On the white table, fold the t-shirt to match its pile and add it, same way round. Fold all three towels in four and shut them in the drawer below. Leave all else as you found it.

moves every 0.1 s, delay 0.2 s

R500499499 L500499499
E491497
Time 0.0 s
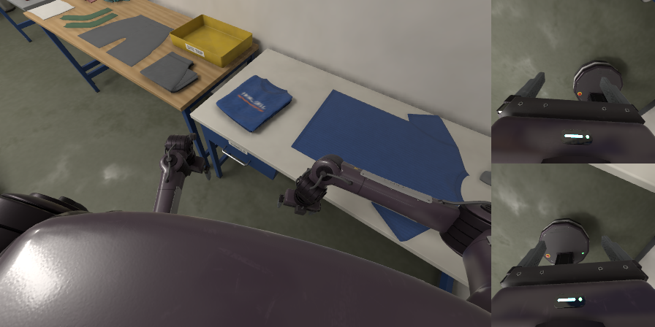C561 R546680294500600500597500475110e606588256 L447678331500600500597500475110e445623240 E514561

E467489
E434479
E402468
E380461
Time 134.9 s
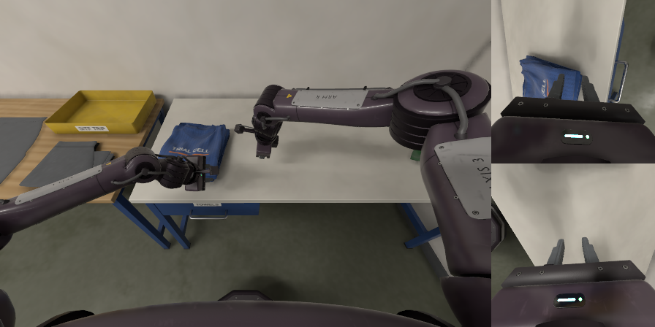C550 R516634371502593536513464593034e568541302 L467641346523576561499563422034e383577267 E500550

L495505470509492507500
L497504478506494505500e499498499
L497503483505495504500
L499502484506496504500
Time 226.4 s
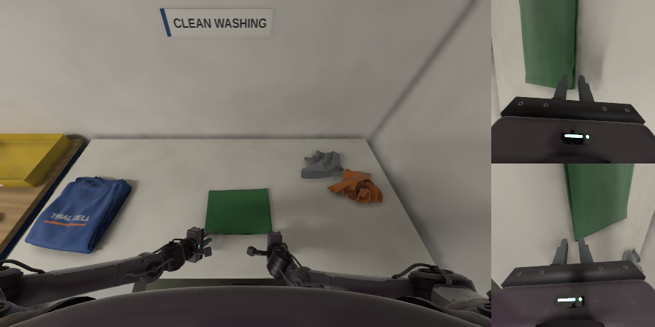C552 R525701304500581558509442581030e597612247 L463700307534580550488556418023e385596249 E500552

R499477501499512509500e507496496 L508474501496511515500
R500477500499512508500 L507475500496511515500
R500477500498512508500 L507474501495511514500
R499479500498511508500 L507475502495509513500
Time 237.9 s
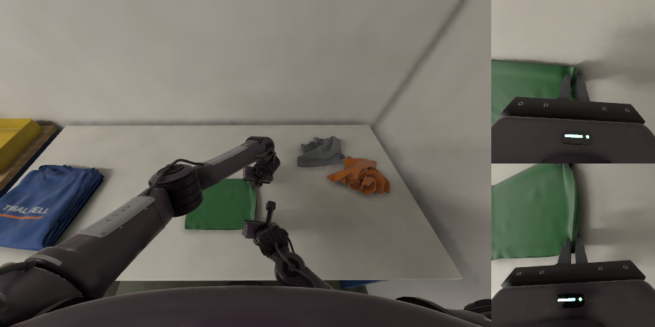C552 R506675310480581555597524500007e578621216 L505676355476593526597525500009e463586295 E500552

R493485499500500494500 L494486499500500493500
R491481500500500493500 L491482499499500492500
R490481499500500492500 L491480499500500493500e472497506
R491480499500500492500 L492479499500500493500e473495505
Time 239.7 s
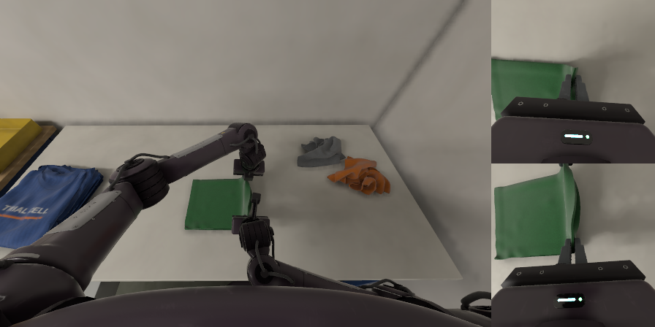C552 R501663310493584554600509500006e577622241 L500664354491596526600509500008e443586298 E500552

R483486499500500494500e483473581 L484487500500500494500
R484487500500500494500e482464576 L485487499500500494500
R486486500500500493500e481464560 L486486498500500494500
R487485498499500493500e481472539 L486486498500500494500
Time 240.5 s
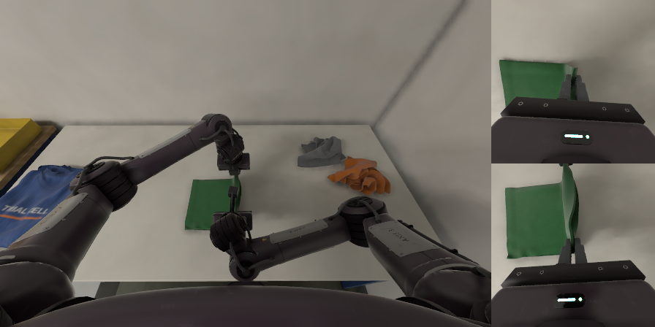C552 R491654310505584554600494500006e566603284 L490654354505596526600495500008e425585295 E500552

hold
hold
hold
R500499498
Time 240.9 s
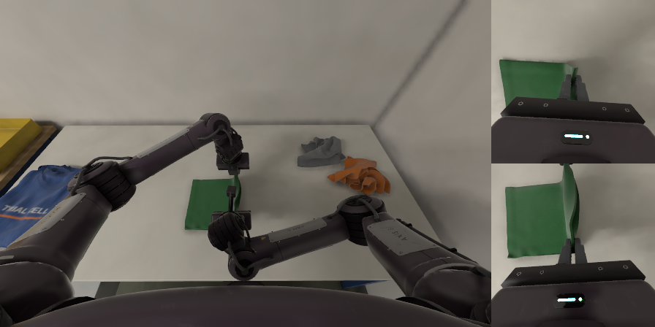C552 R491654310505584554600495500006e566603283 L490654354505596526600495500008e425585295 E500552

R501499498 L501499499
hold
hold
hold
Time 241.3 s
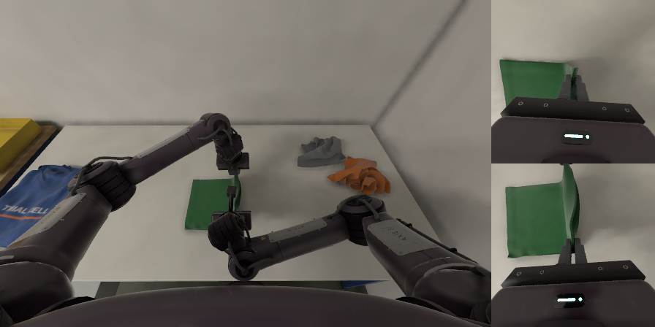C552 R491654310505584554600495500006e566603283 L491654354505596526600495500008e425585295 E500552

L500499499 B500501500
B500510500
B500524500
B500537501
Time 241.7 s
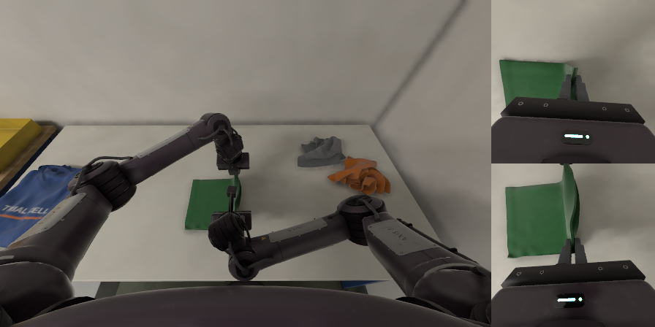C552 R490654310504584554600495500006e564603283 L490654354505596526600495500008e424585295 E500552

B500544502
B500545502
B499538501
B499526500
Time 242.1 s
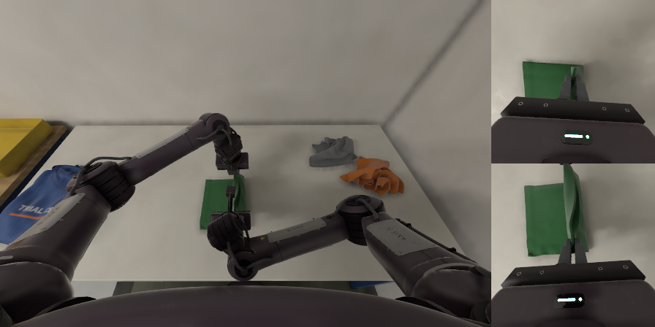C552 R491654310505584554600494500006e567603283 L490655354505596526600494500008e426585295 E500552

B500510500
hold
hold
hold
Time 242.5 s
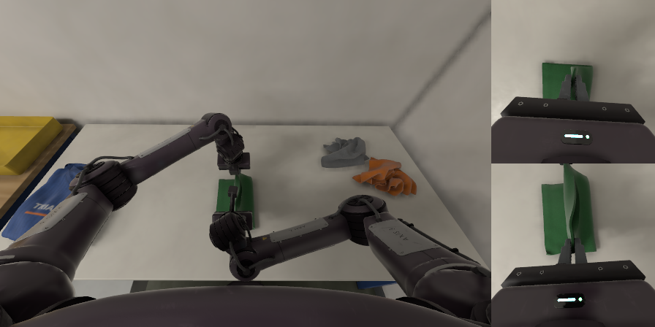C552 R492654310505584554600495500006e568602283 L492654354505596526600495499008e427585296 E500552

hold
R496499498
hold
hold
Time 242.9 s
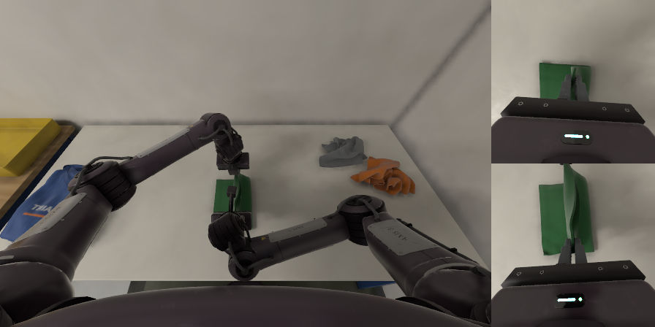C552 R491654310505584554600495500006e566603283 L491654354505596526600495500008e425585295 E500552

hold
hold
hold
hold
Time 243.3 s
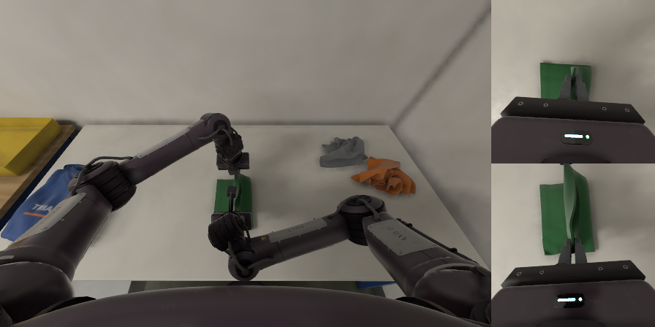C552 R491654310504584554600495500006e566603283 L490654354505596526600495500008e425585295 E500552

Re506507491
Re512511486
Re514512485
Re513511485
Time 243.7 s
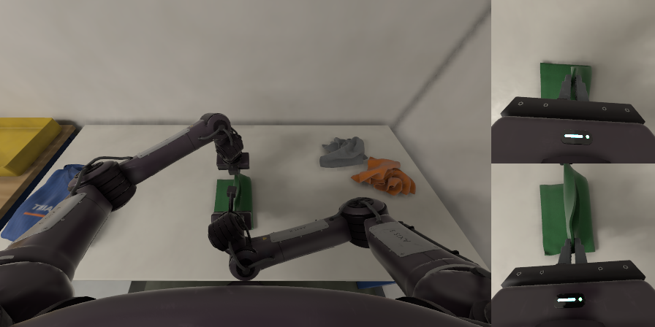C552 R491654310505584554600495500006e568604281 L491655354505596526600495500008e425585295 E500552

Re512509485
Re510508486
Re509508487
Re508508487
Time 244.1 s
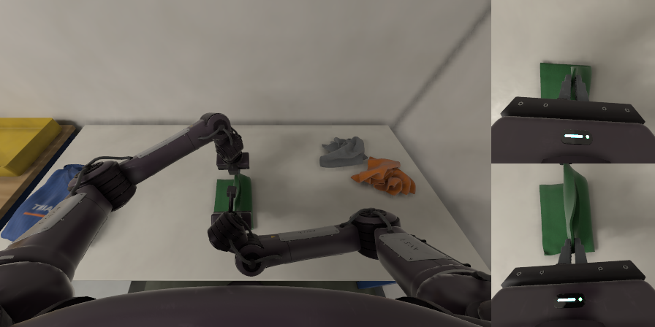C552 R491654310505584554600494500006e573608276 L490654354505596526600495500008e425585295 E500552

Re507507487
Re506507488
Re504507488
R499500498e501507489 L499500499
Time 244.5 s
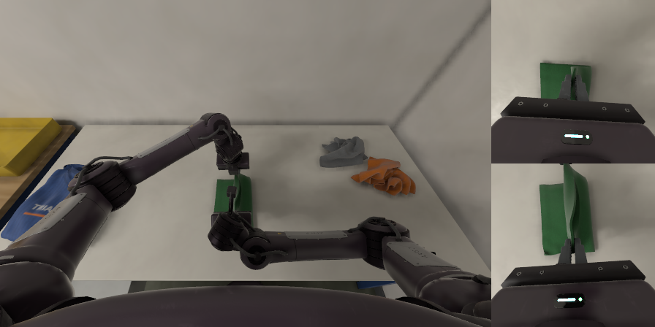C552 R491654310505584554600495500006e576610271 L490654354505596526600495500008e425585295 E500552

R494504499500500496500e490505497 L495504498500500495500
R489509499500500492500e477503505 L489509497500500490500
R484510498500500490500e470502508 L485511498500500488500
R484510498500500489500e468502508 L485510498500500487500
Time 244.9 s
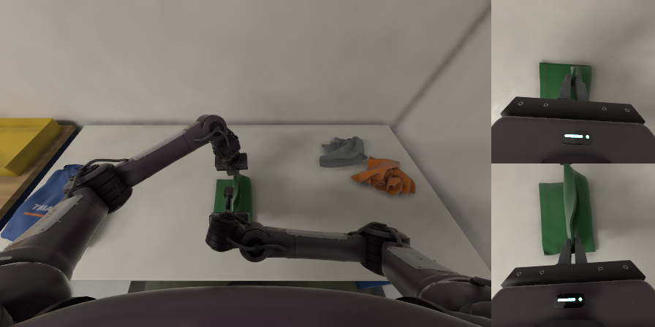C552 R488656310509584554599489500006e572612271 L488657354512596526599488500008e419587292 E500552

R485510498500500489500e468502506 L486510497500500487500
R486510499501500489500e469501503 L488510497501501487500
R488510498501500490500e471500501 L489510498501501488500
R490511498500500492500e474500500 L490511498500500489500
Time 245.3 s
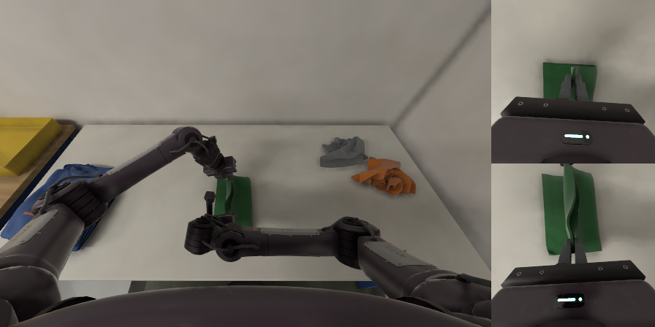C552 R482661309524581554596472499006e559612273 L482661353530592526595469499007e408591284 E500552

R491512499500500492500 L490512498500500490500
R491511499500500492500 L490512498500500490500
R491511499500500492500 L490511498500500490500
R491511498500500492500 L491510498501500491500
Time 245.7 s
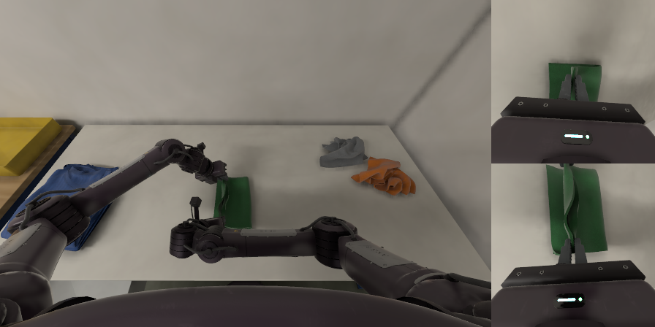C552 R477666309534577554592460499006e548612274 L477667353544586525589455499007e402593277 E500552

R494506498500500495500 L495507498501500494500
hold
hold
hold
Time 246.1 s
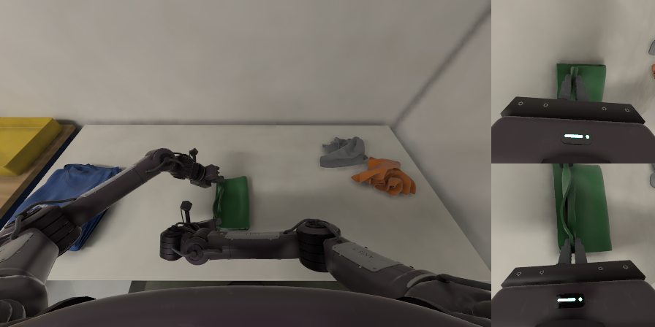C552 R475669309540574554588453499006e542611272 L475670353551582526585447499007e400595274 E500552

hold
R500500499 L500499499
R500500499500500500520 L499499499500500500519
R500500499500500501500 L499499499500500501500
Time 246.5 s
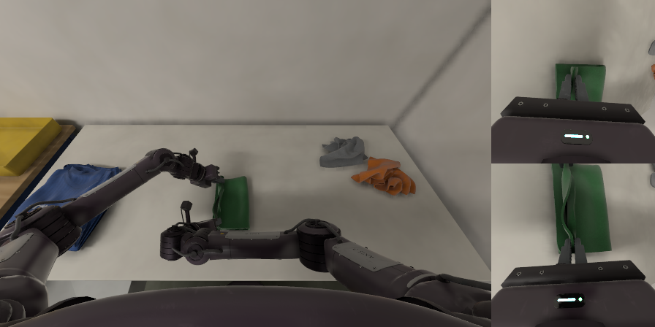C552 R474670309540574554588453499006e541611272 L475670353551582526585447499007e400595274 E500552

R499500499500500503500 L499499499500500503500
R499500499500500503500 L500500499500500503500
R499499499500500503500 L500500499500500503500
R498499499500500503500 L498499499500500503500
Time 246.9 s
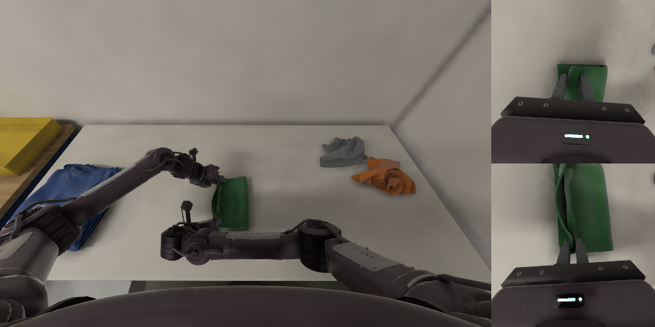C552 R474670309537575554590456499024e542612272 L474670353549584526587450499026e400594274 E500552

R496500499500500504500 L496499499500500504500
R493500500500500506500 L493500498500500507500
R491500500500500508500 L491501498500500509500
R490500499500500508500 L490500499500500509500
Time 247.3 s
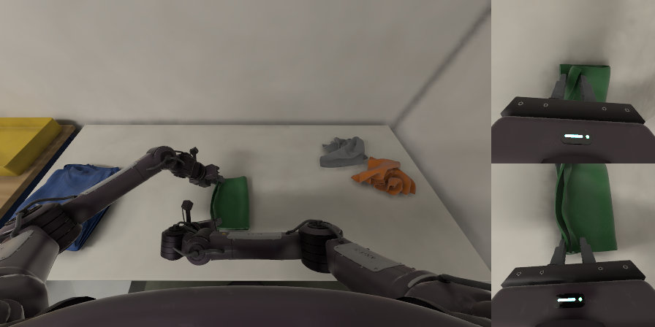C552 R471670309532578554593462499026e543612272 L472671353542587526590456499026e400593275 E500552

R490500499501500508500 L489500500500500509500
R489500499501500508500 L489500499500500509500
R489500499500500508500 L489500499500500509500
R489500498500500508500 L489499499500500509500
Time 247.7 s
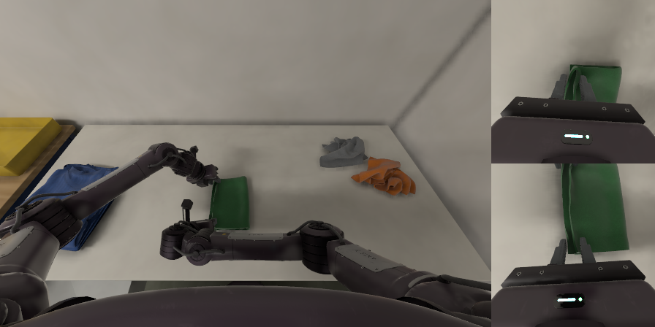C552 R467670310523581554596474499026e543613271 L467671353530592526595469499026e400592277 E500552

R494495497500500508500 L493494498500500509500
R505484495500500508500 L500483496500500508500
R512475494500500508500 L506474495500500506500
R515472494500500508500 L508471494500500505500
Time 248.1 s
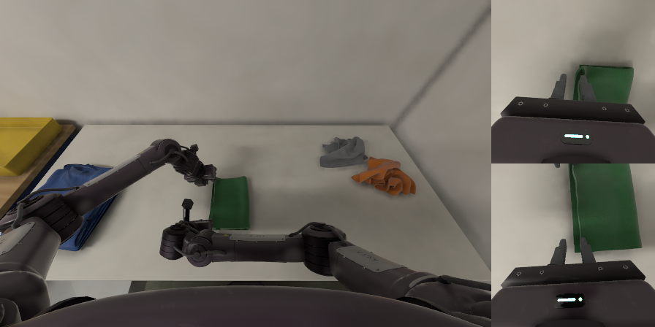C552 R465667308513583554599486499026e547613271 L464668352518595526598481499026e402590279 E500552

R514472493500500507500 L507471494500500505500e505489512
R514473493501500507500 L506471494500499506500e506487514
R511478494501500506500 L504477495500499505500e506487513
R506489496500500503500 L502489497
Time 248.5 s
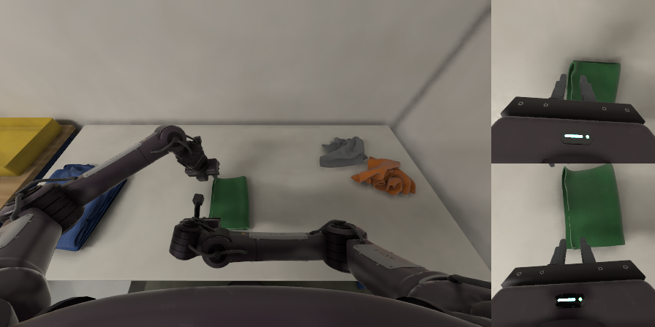C552 R470655306503584555600497499026e558613272 L466655350511596526599489499026e402585284 E500552

L501497498
hold
hold
hold
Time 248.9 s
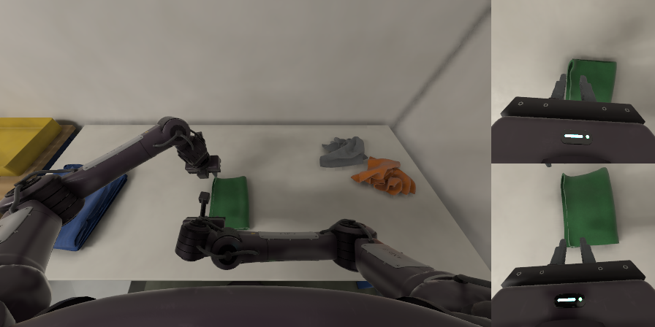C552 R471653305500584554600500499026e561613272 L466653349509596526600491500026e403584285 E500552

L502499499
R502500500 L502499499
R502500500 L502499499
hold
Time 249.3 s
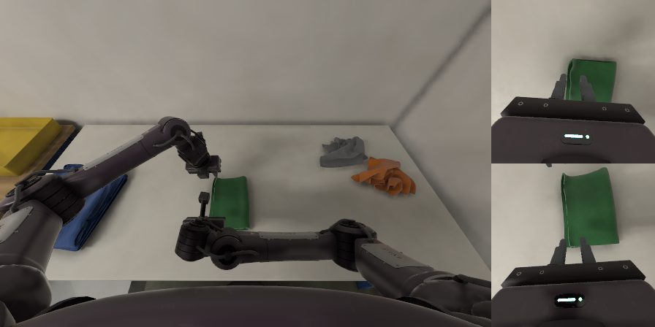C552 R471653305501584555600500499026e561613272 L467653349509596526600491500026e403584285 E500552

hold
R519497496500500500514 L503499497500501501524
R537494494 L506499495500501503500e506495507
R545493494 L508499494500500503500e507493508
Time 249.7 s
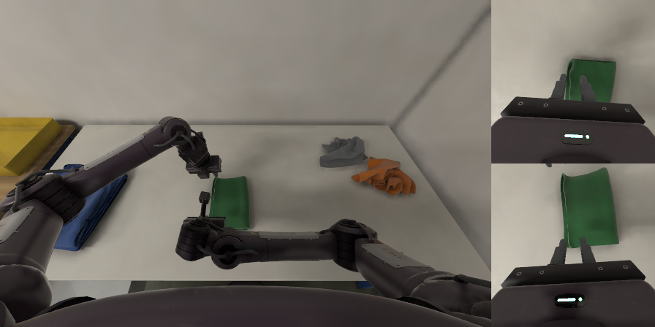C552 R475652305501584554600500499026e564613272 L467653349508596526600492499026e404584286 E500552

R545494494 L507498495500499503500e506494507
R543495493 L506499494500500503500e506494507
R541494493 L506499494500500503500e507494508
R541494494 L506499494500500503500e508495508
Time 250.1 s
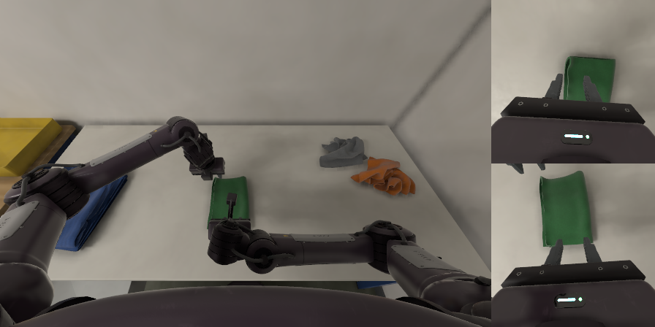C552 R493650302500584554600500499040e583609269 L469653347504596526600496499050e405581289 E500552

R543494496 L507500494500500503516e509495508
R544494503 L514503491500500504500e515492512
R544494510 L521506488500500505500e522487517
R542494513 L523507488500500505500e526488517
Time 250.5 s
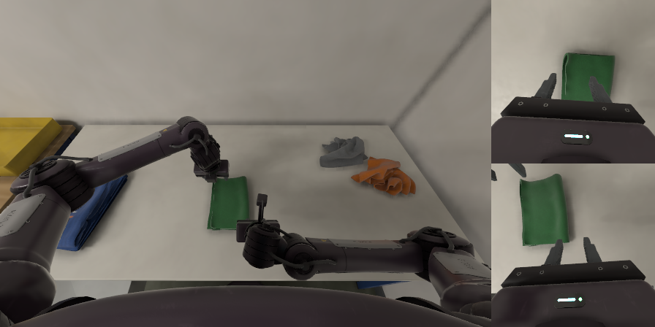C552 R512647301500584554600500499040e601602261 L474654344499597526600502499066e410578293 E500552

R540493513 L521507489500500505500e527490515
R536493512e500515439 L518507488500500504500e527489514
R533494512501500500500e482524436 L517506489500500504500e527488512
R531494512e461530432 L516505490500500504500e528490510
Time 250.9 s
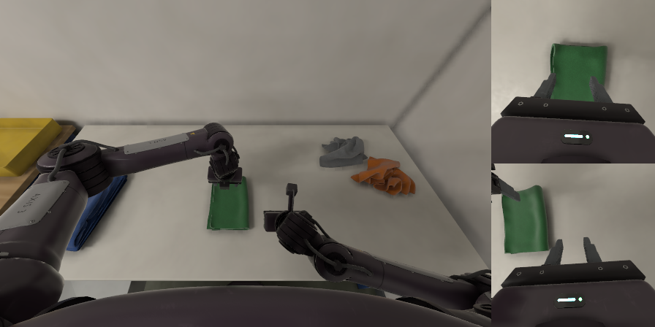C552 R529644307500584554600500500040e608604236 L483657339492596526600509499066e420573299 E500552

R532495511e442530431 L516505490500500504500e528492508
R533496511e427526440 L515506490500500504500e527496506
R534496511 L516506490500500504500e528496505
R534495511 L517505491500500504500e529495504
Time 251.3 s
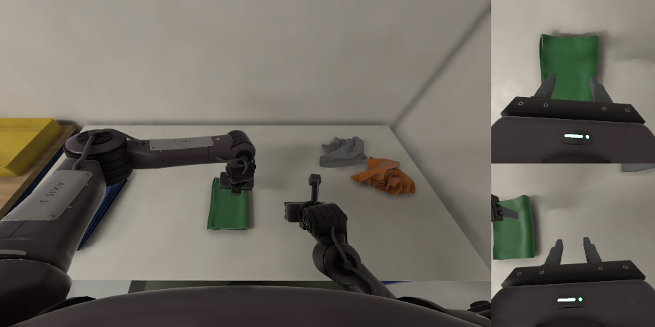C552 R544642313499584555600501500040e583617206 L490660336485595526599515499066e433569303 E500552

R533495511 L517505491500500504500e530496502
R525498508500501500500 L513505492e523497501
R511499503 L506502496500500501500
hold
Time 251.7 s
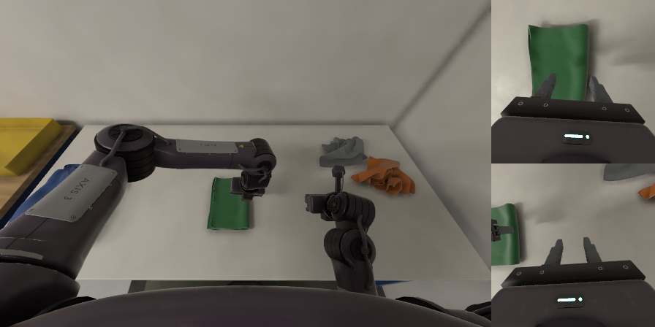C552 R558640317500584554600500500040e546620201 L497662332480594526598521499066e445567304 E500552

hold
hold
R498500500
hold
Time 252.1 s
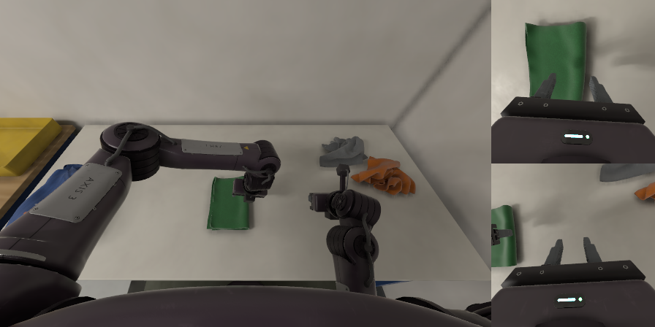C552 R559640317500584555600500499040e546620202 L498662332480594526598521499066e445567304 E500552

L497500500
hold
L498499499
hold
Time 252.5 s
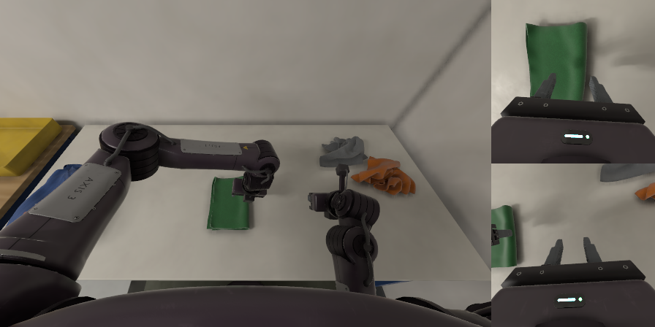C552 R559640317500584554600500499040e546620202 L497662332480594526598521499066e445567304 E500552

hold
L499508499
L499516499
L499519499
L500519499
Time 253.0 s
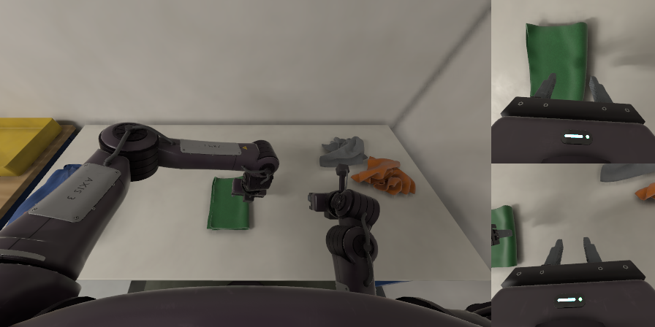C552 R559640317500584555600500499040e546620202 L497666332480594526598521499066e445569304 E500552

L500519499
L499517499
L499510499
L499503499500500500493
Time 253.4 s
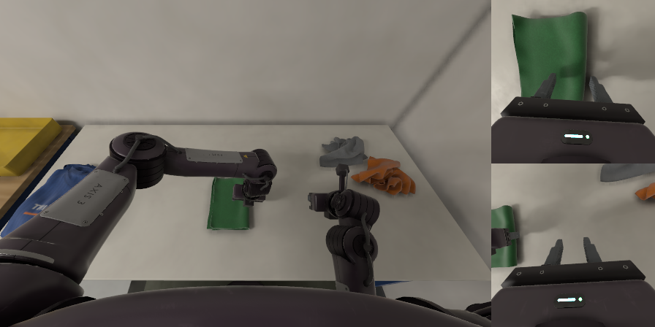C552 R559640317500584554600500499040e546620202 L497674332480594526598521499066e447574302 E500552

L498501499500500502500
L496500499500500504486
L495500499500500505500
L494499499500500505490
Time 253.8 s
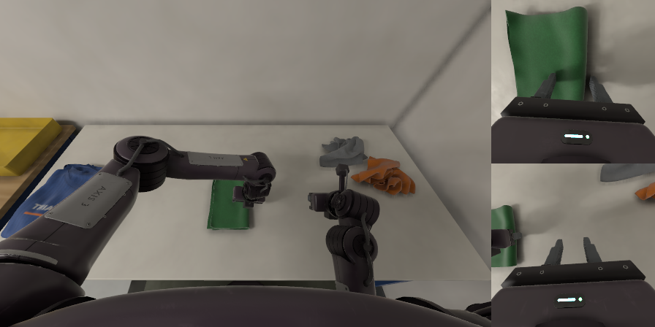C552 R559640317500584555600500499040e546621202 L497675332478594526597523499054e449574302 E500552

L493500499500500505490
L495499499500500505495
L493499499500500506500
L494500499500500507490
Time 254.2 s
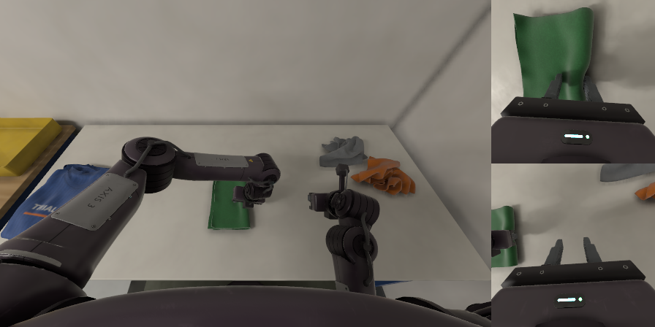C552 R559640317500584555600500499040e546620202 L495675332472592526596529499043e452575302 E500552

R499499499 L494501499500500508500
L494500499500500508490
L493500499500500508500e520499495
L495500499500500507490e522497495
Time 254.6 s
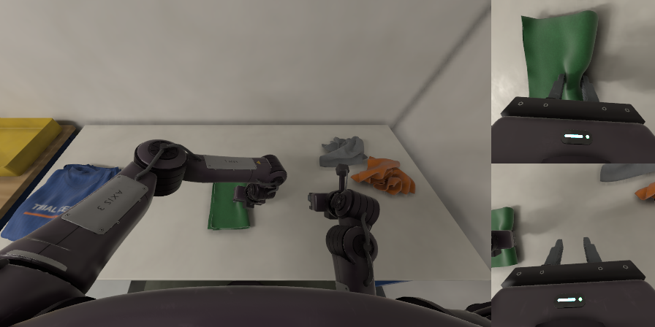C552 R559640317500584555600500499040e546621202 L493675332462589526592540499027e459576300 E500552

L494500499500500507490e519496495
L496498499501500505491e514497496
L497498499501500502491e507499498
L498499499500500501491
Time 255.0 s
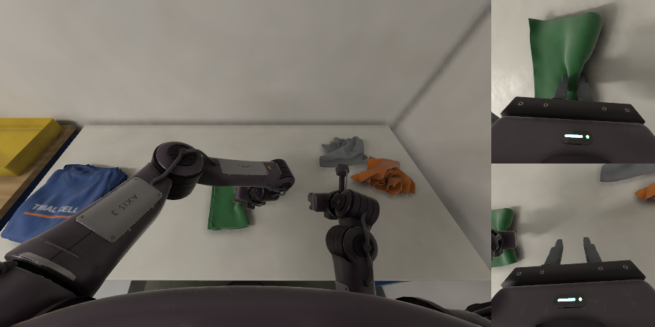C552 R559640317500584554600500499040e546620202 L491675332453584526587549499018e467574298 E500552

hold
L499500499
hold
hold
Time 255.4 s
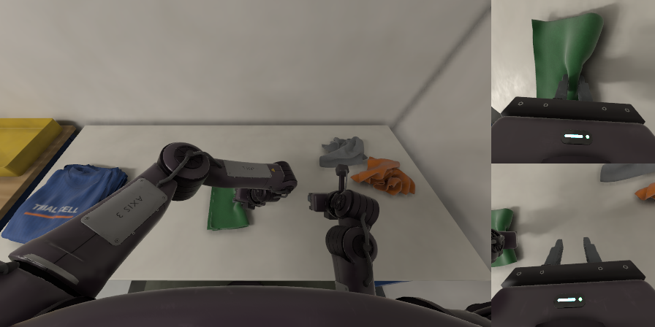C552 R559641317500584555600500499040e546620202 L490675332451583526586551499018e468575298 E500552

L499499499500500499493
L499499499500500499493
L499500499500500500494
L499500499500500500494
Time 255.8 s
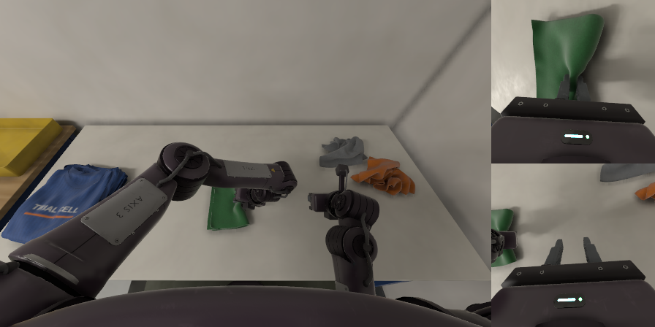C552 R559641317500584555600500499040e546620202 L490675332452584526587550499012e467574298 E500552

L499500499500500500494
hold
hold
L494490499500500496500
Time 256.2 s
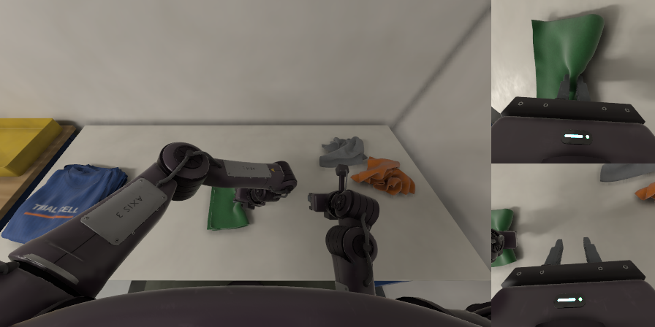C552 R559641317500584555600500499040e546620202 L490675332451583526586551500012e467575298 E500552

L488480499500500493500
L485476500500500492500e464473516
L485477499500500492500e468471512
L485477499500500493500e467473509
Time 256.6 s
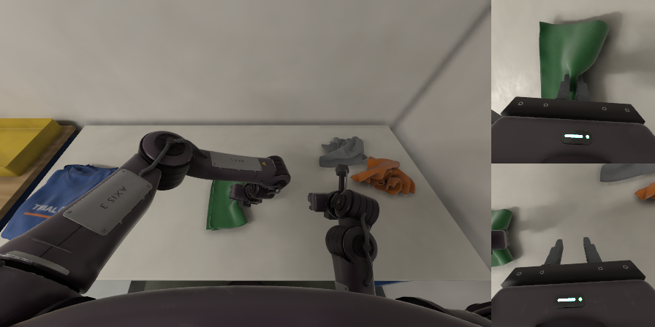C552 R559641317500584554600500499040e546620202 L486667332460588527591542499012e456567303 E500552

Re503502502 L486476498499500493500e465480505
L484475498500500494500e463486502
L480473498500500496500e462486500
L478474496500500497500e464487498
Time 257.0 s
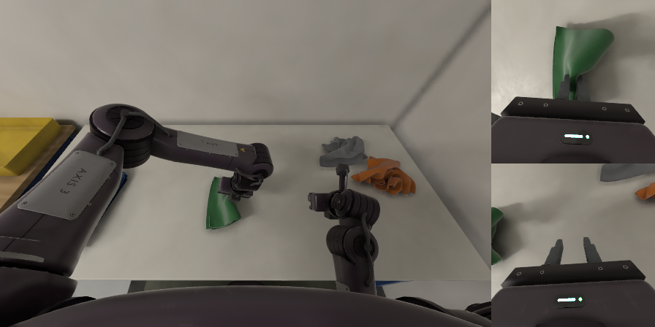C552 R559640317500584555600500499040e546620202 L480658332468591527594534499012e440557306 E500552

L478472496500500497500
L479472496500500497500
L478473496500500497500e473476493
L478473496e475469491
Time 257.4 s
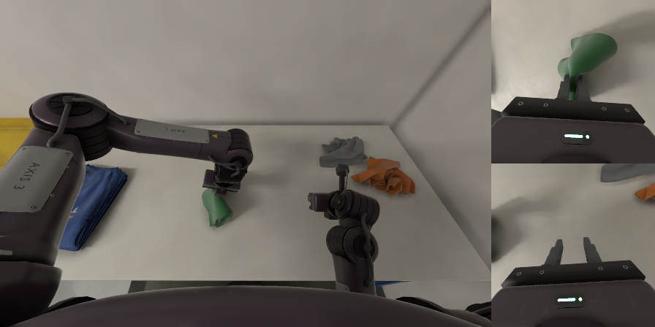C552 R559640317500584555600500499040e546620202 L471646331472592527596529499012e425551304 E500552

L480475496499499498500e480469490
L489485497499499498500e487481493
L497494499500500499500e494494497
hold
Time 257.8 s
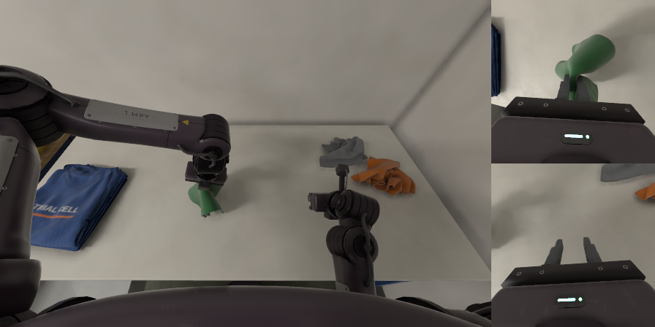C552 R559640317500584555600500499040e546620202 L463636330475593526597526499012e417539301 E500552

hold
hold
hold
L500499498
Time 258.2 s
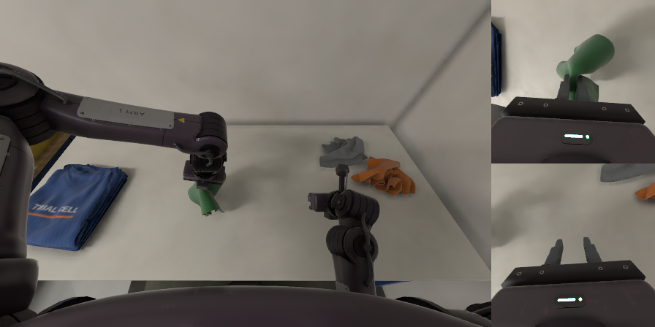C552 R559640317500584554600500499040e546620202 L463636330475593526597526499012e416539300 E500552

hold
hold
L501499499
hold
